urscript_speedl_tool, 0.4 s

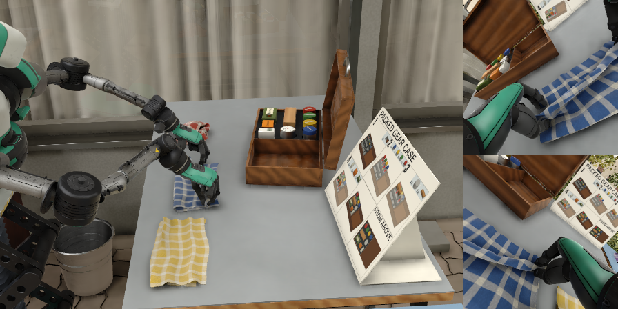R -96 862 1388, 5 100 5, 100 -5 7, 0, tips 14 37 126, 23 48 125, 7 48 126, -10 43 56, -22 42 51. L -149 864 1615, 3 100 -1, -100 3 -7, 29, tips 15 -25 125, 26 -68 127, 6 -70 126, -10 -42 60, -21 -39 55. Base. Camera 1702, -1 46 89, 100 3 0

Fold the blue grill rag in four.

speedl(in_tool([0.000, 0.000, 0.000, 0.00, 0.00, 0.00]), a=5) # right
rq_move(255) # right
set_thumb([0.000, 0.000, 0.000]) # right
set_index([0.000, 0.000, 0.000]) # right
set_middle([0.000, 0.000, 0.000]) # right
set_ring([0.000, 0.000, 0.000]) # right
set_little([0.000, 0.000, 0.000]) # right
speedl(in_tool([0.000, -0.014, 0.000, -0.07, -0.04, 0.00]), a=5) # left
rq_move(116) # left
set_thumb([0.000, 0.000, 0.000]) # left
set_index([-0.002, -0.005, -0.002]) # left
set_middle([0.001, -0.005, 0.001]) # left
set_ring([0.000, -0.001, 0.004]) # left
set_little([-0.002, 0.001, 0.003]) # left
set_base([0.000, 0.000, 0.000])
